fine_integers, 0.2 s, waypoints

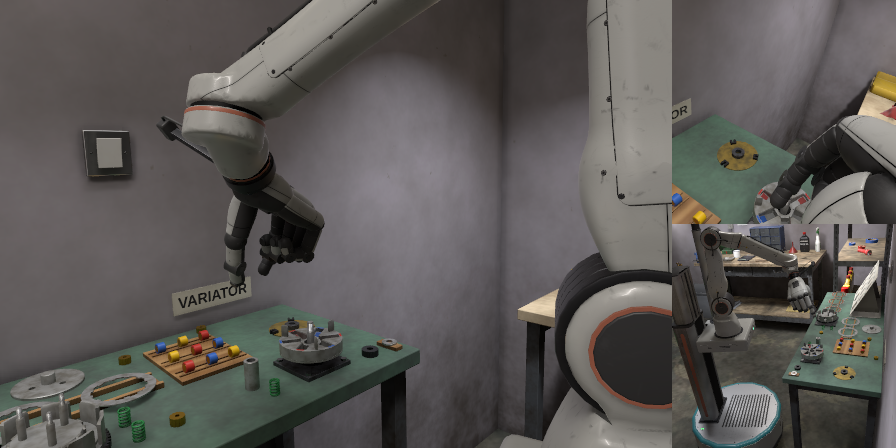R 559 -105 200, 38 -8 -92, -6 -100 6, 19, tips 30 39 177, 30 97 178, 9 62 105, -14 56 94, -30 54 88. Camera 66 444 370, 53 -84 -14, -85 -53 -3
55855,-10519,19966,30084,-693,5963,1911,2969,3888,17689,2980,9678,17819,854,6180,10545,-1424,5643,9445,-3024,5365,8796

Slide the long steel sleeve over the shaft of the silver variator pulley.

55877,-10470,17979,30084,-688,5976,1913,2945,3810,17731,2981,9739,17828,848,6112,10619,-1429,5642,9450,-2942,5389,8817
